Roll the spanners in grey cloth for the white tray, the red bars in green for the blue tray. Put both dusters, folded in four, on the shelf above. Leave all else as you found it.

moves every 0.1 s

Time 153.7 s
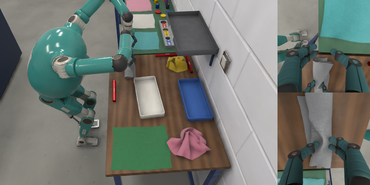C548 R479750549500600500400500493023t500480645i512521646m488520646e473687474 L480745596500600500600500507036t500527646i512474647m488474647e437668655

Rt500500501i500500501m500499500
Rt500504499i500497499m500496499
Rt500507498i500494499m500494499
Rt500510497i500492498m500492498
Rt500508497i500493498m500493498
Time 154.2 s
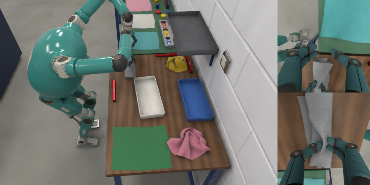C548 R479750549500600500400500493008t500489643i512514645m488513645e473687474 L480745596500600500600500507036t500527646i512474647m488474647e437668655

Rt500506498i500494498m500494498
Ri500496499m500496499
Ri500497500m500497500
Rt500502500i500498500
Rt500502500i500498500m500498500
Rt500503500i500497500m500497500
hold
Rt500503500i500497500m500497500
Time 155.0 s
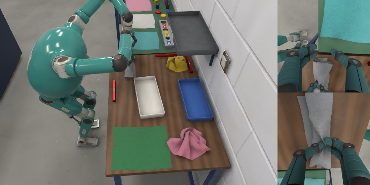C548 R479750549500600500400500493000t500494642i512508644m488507645e473687474 L480745596500600500600500507036t500527646i512474647m488474647e437668655

hold
Rt500501500i500499500m500498500
Ri500498500
hold
hold
Rt500502500
hold
hold
Rm500497499
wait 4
R496499499
R491498499
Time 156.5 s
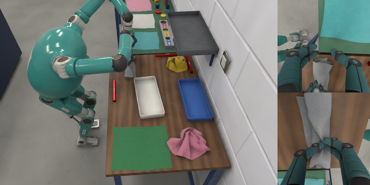C548 R477750549500600500400500493000t500494644i512507645m488507645e473687474 L480745596500600500600500507036t500527646i512474647m488474647e437668655

R488497499e498492500
R488497499e498492500
R488497499e499497498
R488498498e499498499
R488497499e499496499
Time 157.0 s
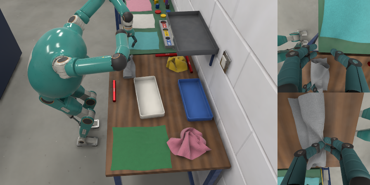C548 R471749548500600500400500493000t500494644i512507645m488506645e472685474 L480745596500600500600500507036t500527646i512474647m488474647e437669655

R487498499e500499499
R487499499e500500499
R487501499e500500500
R488501499e499497501
R488500499e499496501
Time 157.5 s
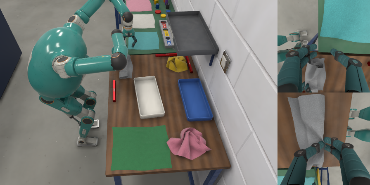C548 R465748548500600500400500493000t500494644i512507645m488506645e472684474 L480745596500600500600500507036t500527646i512474647m488474647e437669655

R487502498
R487501499
R487503499
R488501500 L500500500
R488501499
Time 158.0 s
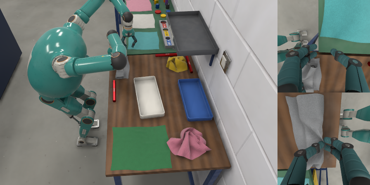C548 R457749547500600500400500493000t500494644i512507645m488506645e472683474 L480745596500600500600500507036t500527646i512474647m488474647e437668655

R490501499
R494501499
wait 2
R500500500
L500500499t500499500
L500500493500500499500
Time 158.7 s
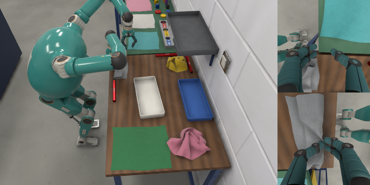C548 R455750547500600500400500493000t500494644i512507645m488506645e472683474 L480745596500600500600500507035t500527646i512474647m488474647e437668655

L500501486i500501500
L501501479500500499500t500496498i500503499m500503499
L501502475500500498500t500497500i500503500m500503500
L501502472500500498500t500496499
L500502472500500498500t500498500i500502500
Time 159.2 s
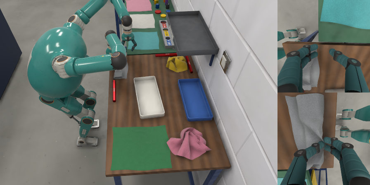C548 R455750547500600500400500493000t500494644i512507645m488506645e472683474 L480746583503600500600497507029t500523645i512477647m488477646e443667647

L501502473500500498500m500501500
L501504475500500498500t500495499i500505499m500504499
L500506479t500499500i500501500m500501500
L500507484500500499500t500496499i500504499m500504499e508498485
L500508486500500498500t500502501i500499501m500500501
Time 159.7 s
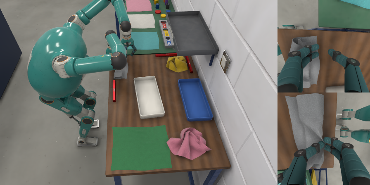C548 R455750547500600500400500493000t500494644i512507645m488506645e472683474 L480749572506600501600494507022t500519644i512481646m488480646e449666638

L500509487
L499510491
L500508495
L500507497
L500507499
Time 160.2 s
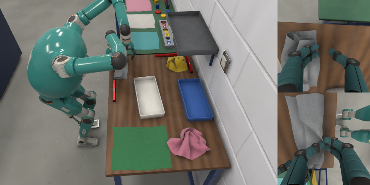C548 R455750547500600500400500493000t500494644i512507645m488506645e472683474 L480753568507600501600493507025t500521645i512479647m488479647e452667633

L500507500
L500506500
L500504500
hold
R500500500 Lm500499500
Li500499500
L501502500
L505502501
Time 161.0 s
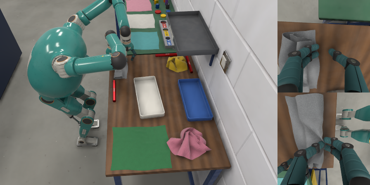C548 R455750547500600500400500493000t500494644i512507645m488506645e472683474 L480755568506600501600494507025t500522645i512479647m488479646e453668633

L509502501
L511502501
L511502501
L511502501
L512502501
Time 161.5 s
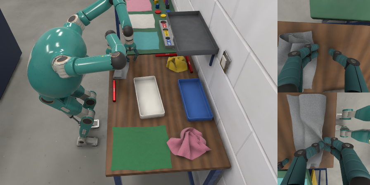C548 R455750547500600500400500493000t500494644i512507645m488506645e472683474 L485755568506600500600494507026t500522645i512479647m488477646e454670632

Rt500503499 L512502501m500502501
L512502502
L512502502m500503500
L512503502m500505500
L512503502m500506499
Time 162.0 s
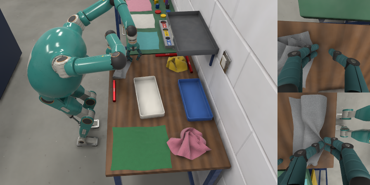C548 R455750547500600500400500493000t500493644i512507645m488506645e472683474 L491755569506600500600494506028t500522645i512479647m488475647e455672631

L513503502m500507499
L513503502m500508499
L512503502
Ri500498500 L508503502m500509498
Rm500498500
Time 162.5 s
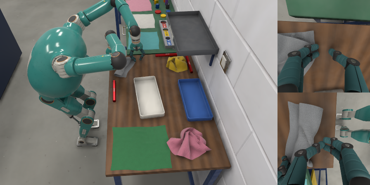C548 R455750547500600500400500493000t500495644i512506645m488505645e472683474 L496755569506600500600494507024t500522645i512479647m488482646e457673630

Rt500502499
Ri500498499 Li500501500m500499500
Rt500503499 Lm500496501
Rm500498499
Ri500499500 L501500501
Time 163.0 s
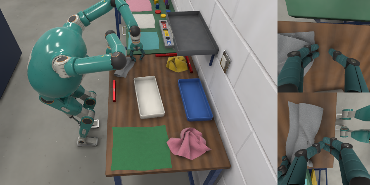C548 R455749547500600500400500493000t500495644i512505645m488504645e472683474 L496755569507600501600493507025t500522645i512479646m488481646e457673630

R500497499t500501500i500500501m500499500 L502496501m500498500e498495499
R500494498t500495501i500504501m500505501 L503491501
R500493497t500491501i500507501m500508501 L502488500m500499500
R501493497t500493501i500505501m500506501 L502488501
R504494494t500493501i500507501m500507501 L501490504
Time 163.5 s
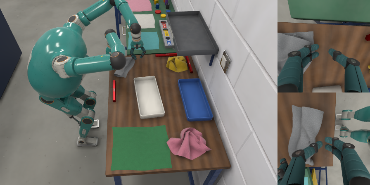C548 R455747546500600500400500493005t500488645i512511646m488510646e471682473 L497751570507600501600493507025t500522645i512479646m488479646e455671630

R507494490t500495501 L499491506t500501500i500499500m500499500
R511495484t500495500i500506500m500506500 L496491509500500501500
R514495480t500496500 L494491512500500502500t500501500
R516495478t500496500i500504500m500505500 L493492514500500502500t500501500
R516495478t500496500i500504500m500504500 L493492516500500502500t500501500i500499500m500499500
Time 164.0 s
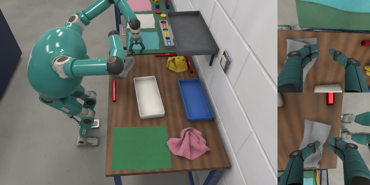C548 R462744537500600501400500493018t500482645i512517647m488517647e469682462 L495746575505600501600495507027t500523645i512478646m488478646e452669635

R517495478t500496500i500504500m500504500e491498476 L493492516500500502500
R517495477t500496500i500504500m500504500e490498477 L493492515500500502500t500501500i500499500
R516495477t500496500i500504500m500504500e490500478 L494492515500500502500
R515496479t500496500i500504500m500504500e491501481 L494492514500500502500
R514496482m500503500e492500485 L494493512500500502500
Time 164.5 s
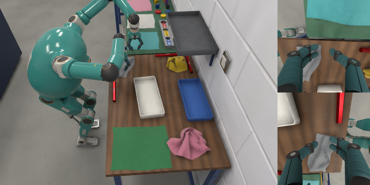C548 R471741524500600500400500493031t500475645i512524647m488523647e463682450 L491741584501600500600499507029t500524646i512477647m488478646e447668642

R511497486i500502500e494500490 L496495509
R506499492 L498498505500500501500
hold
hold
hold
R500501502500507500500
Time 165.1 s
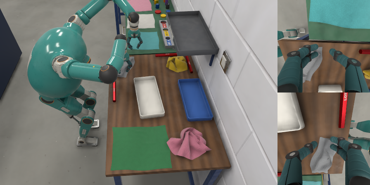C548 R473740521500600500400500493033t500474645i512525647m488525647e462682447 L490740586500600500600500507029t500524646i512477647m488478646e446667644

R501502503500515500500
R501503504500518500500
R501503503500518500500
R501503503500518500500
R501503503500518500500t500499500m500501500e501497504
